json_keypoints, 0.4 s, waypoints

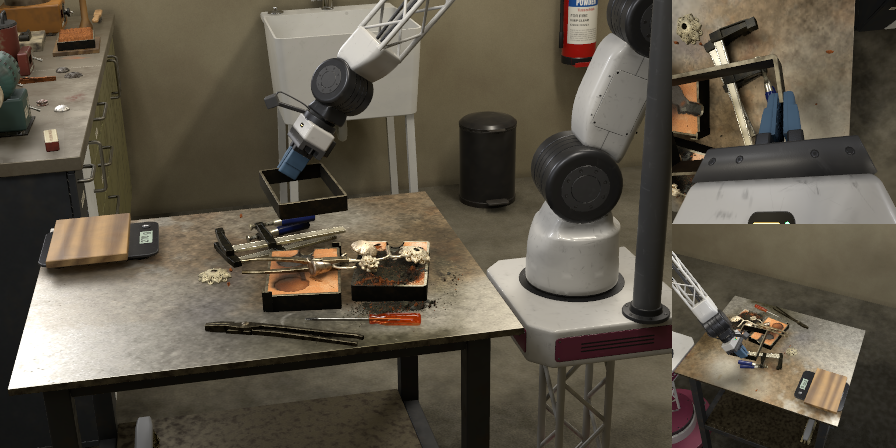R 588 -43 120, 60 6 -80, 10 -99 0, 5. Camera 768 1829 752, -13 -92 -37, -99 16 -5
{"arm": {"points": [515.4, -50.5, 215.5, 586.6, -31.2, 120.0, 589.1, -55.6, 120.1]}}

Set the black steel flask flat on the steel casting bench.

{"arm": {"points": [639.2, 22.5, 217.3, 709.1, 46.5, 122.2, 712.6, 26.8, 122.0]}}
